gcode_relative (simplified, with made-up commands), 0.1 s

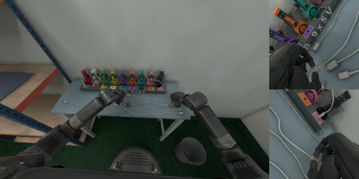R 442 -252 35, 4 -15 -99, 97 25 0, 1, tips 17 36 106, 18 58 108, 7 45 63, -10 42 56, -22 42 51. L 446 125 35, 6 14 -99, -94 34 -1, 4, tips 18 -33 106, 19 -59 108, 7 -45 63, -10 -42 56, -22 -42 51. Base. Camera 90 5 580, 65 4 -76, 5 -100 0

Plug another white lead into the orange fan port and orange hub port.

T1 G91 G1 X0.2 Y-0.6 Z-0.3 A0.0 B0.0 C0.0 S0.0
T2 G91 G1 X0.2 Y-0.6 Z0.0 A0.0 B0.0 C0.0 S0.0
